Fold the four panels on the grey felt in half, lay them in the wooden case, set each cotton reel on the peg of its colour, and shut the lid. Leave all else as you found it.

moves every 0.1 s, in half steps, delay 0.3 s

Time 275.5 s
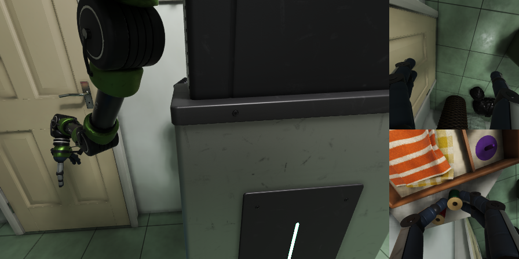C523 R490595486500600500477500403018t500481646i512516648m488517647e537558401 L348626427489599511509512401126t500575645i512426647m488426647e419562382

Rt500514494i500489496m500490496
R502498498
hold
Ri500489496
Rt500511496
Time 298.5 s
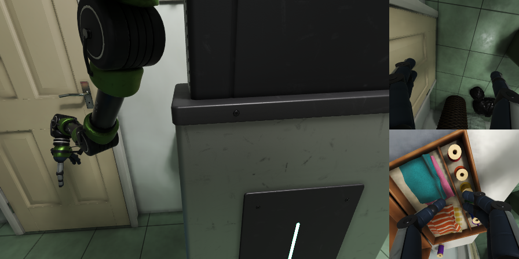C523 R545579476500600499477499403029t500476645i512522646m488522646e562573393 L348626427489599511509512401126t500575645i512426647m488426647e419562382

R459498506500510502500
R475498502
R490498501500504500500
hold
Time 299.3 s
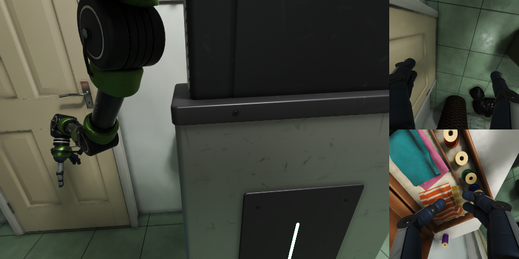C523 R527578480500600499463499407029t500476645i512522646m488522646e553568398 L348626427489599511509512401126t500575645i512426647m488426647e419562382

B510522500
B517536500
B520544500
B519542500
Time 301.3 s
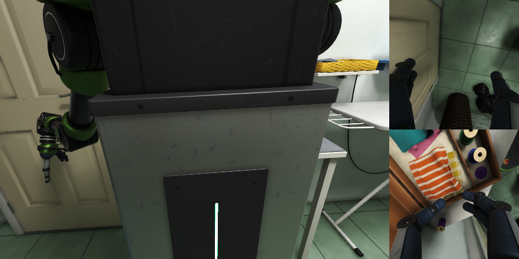C523 R506578488500600499463499407029t500476645i512522646m488522646e532568406 L327626435489599511509512401126t500575645i512426647m488426647e398562390

R472498498502508500500
R462498498502510500500
R447498502502514500500
R438498507502518500500
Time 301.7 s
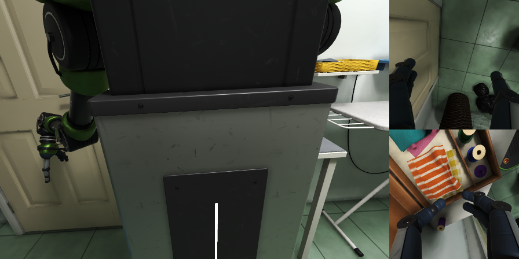C523 R505578488500600499462499407029t500476645i512522646m488522646e531568406 L327625435489599511509512401126t500575645i512426647m488426647e398562390

R432500512504522501500
R431500518504524501500
R433500527504524501500
R438498535504526501500
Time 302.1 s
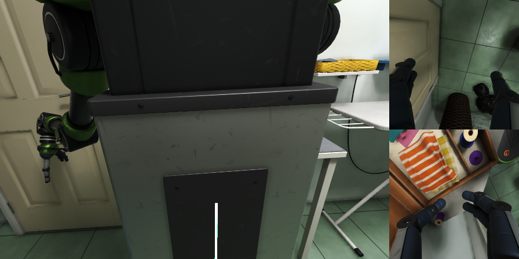C523 R497578489500600500456500410029t500476645i512522646m488522646e527565407 L327626435489599511509512401126t500575645i512426647m488426647e398562390

R451500547504528501500
R461502557506530503500
R475506563506526503500
R485508564506522503500
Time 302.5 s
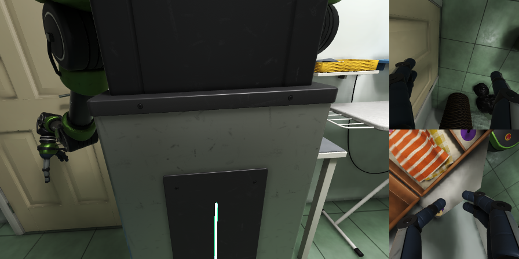C523 R485579494500600502443502418029t500476645i512522646m488522646e520559411 L327626435489599511509512401126t500575645i512426647m488426647e398562390

R493512560504516503500
R496514554502512500500
R500516544502508500500
R501516536
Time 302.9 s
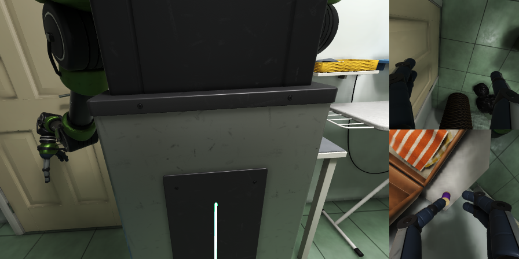C523 R480580504500600504431503427029t500476645i512522646m488522646e515549418 L327626435489599511509512401126t500575645i512426647m488426647e398562390

R502514527
R501512518
hold
hold
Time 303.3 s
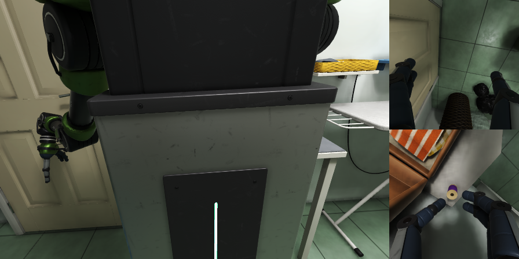C523 R480583512500600505428504431029t500476645i512522646m488522646e513541424 L327626435489599511509512401126t500575645i512426647m488426647e398562390

hold
R502498498
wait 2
R502500498t500495500i500505500m500505500
R502506498
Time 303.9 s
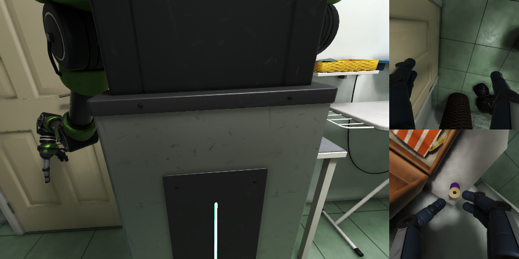C523 R480584514500600505428504431029t500476645i512522646m488522646e513539425 L327626435489599511509512401126t500575645i512426647m488426647e398562390

R502510498
R502512498
R505514497500502502500
R504514499
R504514499
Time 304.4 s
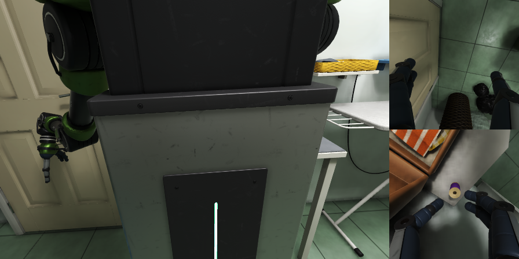C523 R480585514500600505428504431037t500472645i512526646m488527647e513539425 L327626435489599511509512401126t500575645i512426647m488426647e398562390

R502514498500500500500
R502512498
R503514496
R502512498
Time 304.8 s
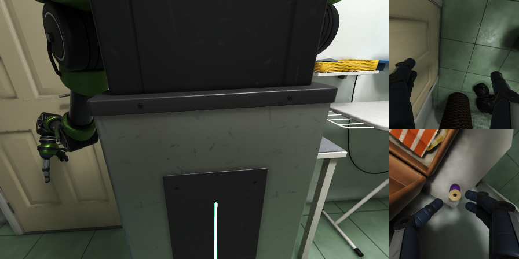C523 R480588514499600505428503431038t500472645i512527646m488527647e513539425 L327626435489599511509512401126t500575645i512426647m488426647e398562390

R502514498
R502514498
R502514498
R502512498
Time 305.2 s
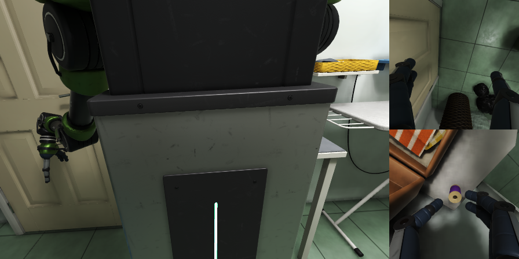C523 R480590514500600505428503431038t500472645i512527646m488527647e513539425 L327626435489599511509512401126t500575645i512426647m488426647e398562390

R502512498
R505512497
R505514497
R504512499
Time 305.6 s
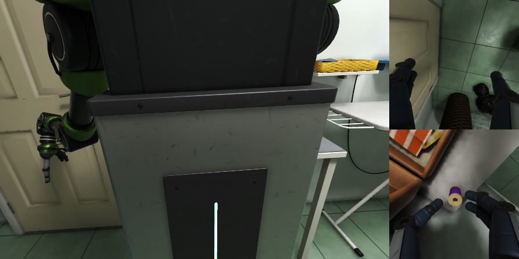C523 R480593514500600505428503431038t500472645i512527646m488527647e513539425 L327626435489599511509512401126t500575645i512426647m488426647e398562390

hold
hold
hold
hold
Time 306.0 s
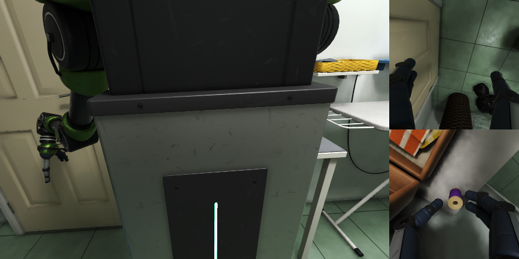C523 R480595514500600505428503431038t500472645i512527646m488527647e513539425 L327626435489599511509512401126t500575645i512426647m488426647e398562390

hold
hold
R503496496
hold
hold
R503498496
R503498496
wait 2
Rt500505500i500496500m500495500
hold
Rt500505500m500495500
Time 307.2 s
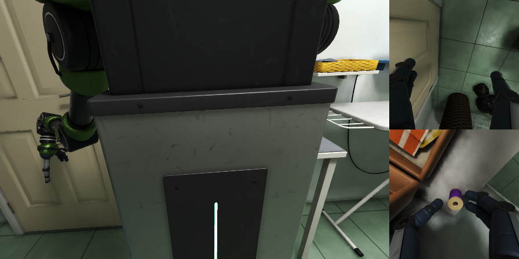C523 R480595514500600505428503431038t500472645i512527646m488527647e513539425 L327626435489599511509512401126t500575645i512426647m488426647e398562390

Rt500505500i500496500m500495500
Rt500505500i500496500m500495500
Rt500505500m500495500
Rt500505500i500496500m500495500
Rt500505500i500496500m500495500
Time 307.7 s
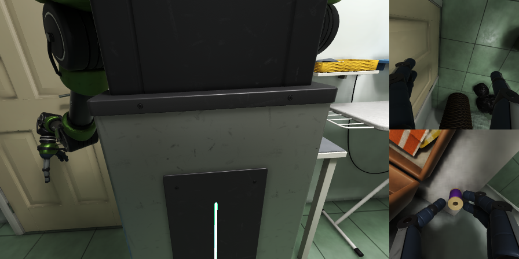C523 R480595514500600505428503431029t500477645i512523646m488522647e513539425 L327626435489599511509512401126t500575645i512426647m488426647e398562390

Rt500499500m500500499
Rt500501499i500501500m500498499
Rt500506497i500498499m500495498
Rt500512496i500494498m500491498
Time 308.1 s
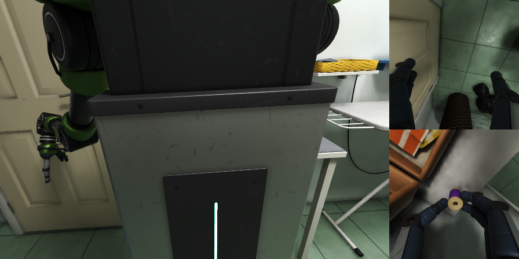C523 R480595514500600505428503431019t500482646i512519646m488518647e513539425 L327626435489599511509512401126t500575645i512426647m488426647e398562390

Rt500514495i500491497m500489497
Ri500491497
Rt500511496m500488496
hold
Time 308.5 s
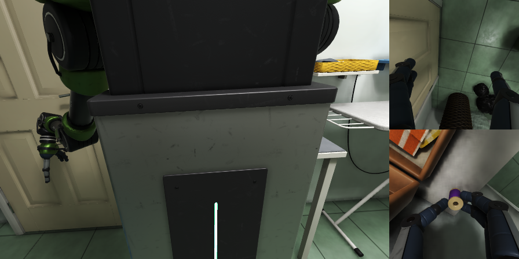C523 R480595514500600505428503431017t500483645i512518646m488517647e513539425 L327626435489599511509512401126t500575645i512426647m488426647e398562390

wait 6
R503490496
R501480496
R501466492
R500456488
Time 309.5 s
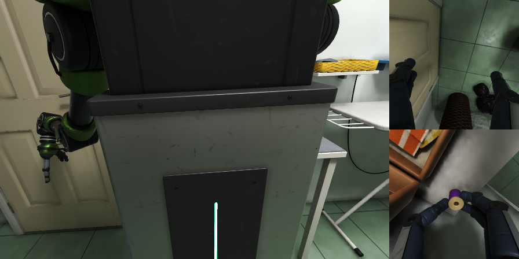C523 R480595514500600505428503431016t500484645i512518646m488517647e513539425 L327626435489599511509512401126t500575645i512426647m488426647e398562390

R504450474500498500500
R506446460500494500500
R508448443500490500500
R512454429500486500500
